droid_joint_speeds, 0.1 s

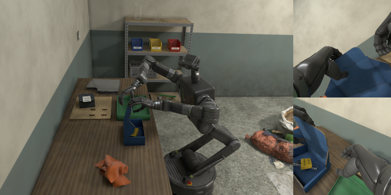R joints 129 25 -106 97 -112 45 -93, 601 38 159, 18 41 -89, 96 13 26, 46, tips 15 16 124, 21 78 125, 4 77 125, -12 78 121, -28 80 109. L joints -40 122 54 126 1 -52 108, 597 195 214, 82 -14 -55, -55 9 -83, 47, tips 15 -16 125, 21 -79 126, 4 -77 126, -12 -79 122, -28 -83 109. Torso joints 168. Base. Camera 910 1479 967, -27 -85 -46, -96 28 4

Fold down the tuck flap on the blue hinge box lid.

[0.00, 0.00, 0.00, 0.00, 0.00, 0.00, 0.00, 0.52, 0.000, 0.000, 0.000, 0.000, 0.000, 0.000, 0.000, 0.000, 0.000, 0.000, 0.000, 0.000, 0.000, 0.000, 0.000, 0.09, -0.20, -0.08, 0.28, 0.01, -0.05, -0.11, 0.52, 0.000, 0.000, 0.000, 0.000, 0.000, 0.000, 0.000, 0.000, 0.000, 0.000, 0.000, 0.000, 0.004, 0.010, 0.004, 0.000, 0.000, 0.000, 0.00]
